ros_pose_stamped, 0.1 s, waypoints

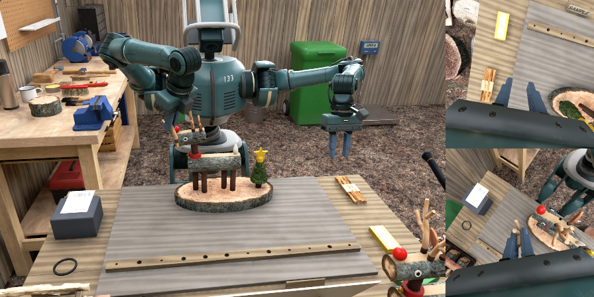R 453 -151 1176, -32 -23 -92, -71 70 7, 7. L 464 358 1062, 21 -1 -98, 1 -100 1, 31. Base. Camera 1350 -120 1556, -88 12 -46, 13 99 1
right_pose: {position: {x: 0.4526, y: -0.1508, z: 1.1758}, orientation: {x: 0.384, y: -0.900, z: 0.045, w: 0.199}}
right_gripper: {position: 0.0071}
left_pose: {position: {x: 0.4641, y: 0.3577, z: 1.0625}, orientation: {x: 0.994, y: 0.003, z: 0.106, w: 0.004}}
left_gripper: {position: 0.0311}
base: {forward: 0.0000, left: 0.0000, turn_left: 0.000}

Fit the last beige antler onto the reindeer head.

right_pose: {position: {x: 0.3975, y: -0.1298, z: 1.2039}, orientation: {x: 0.175, y: -0.962, z: -0.006, w: 0.208}}
right_gripper: {position: 0.0002}
left_pose: {position: {x: 0.4642, y: 0.3577, z: 1.0620}, orientation: {x: 0.994, y: 0.004, z: 0.109, w: 0.002}}
left_gripper: {position: 0.0304}
base: {forward: 0.0004, left: -0.0002, turn_left: 0.000}
